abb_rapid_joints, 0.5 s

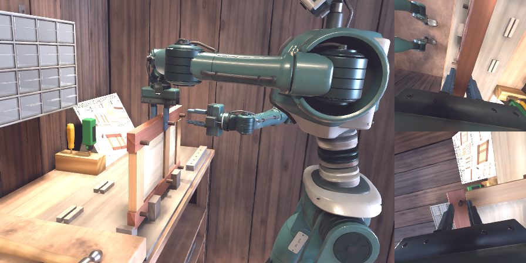R joints 3 54 -46 134 -53 -74 -1, 436 -266 1034, 97 -23 0, 0 0 -100, 30. L joints 91 -3 -91 64 91 -90 -24, 495 -73 1035, 0 0 -100, 100 -1 0, 24. Torso joints 465. Base. Camera 191 906 1279, 18 -95 -24, -98 -20 5
T_ROB_R: MoveAbsJ [3.2,54.3,-46.4,133.8,-52.9,-73.6,-0.8], vmax, fine, tool0;
T_ROB_R: g_MoveTo 30.0;
T_ROB_L: MoveAbsJ [90.7,-2.6,-90.6,64.2,90.9,-89.6,-24.1], vmax, fine, tool0;
T_ROB_L: g_MoveTo 23.9;
Set_torso [465.3];
Set_base [0.0,0.0,0.0];

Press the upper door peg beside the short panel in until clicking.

T_ROB_R: MoveAbsJ [-6.9,58.6,-48.6,138.2,-62.8,-77.6,5.0], vmax, fine, tool0;
T_ROB_L: MoveAbsJ [90.7,-2.6,-90.5,64.2,90.9,-89.6,-24.1], vmax, fine, tool0;
T_ROB_L: g_MoveTo 59.9;
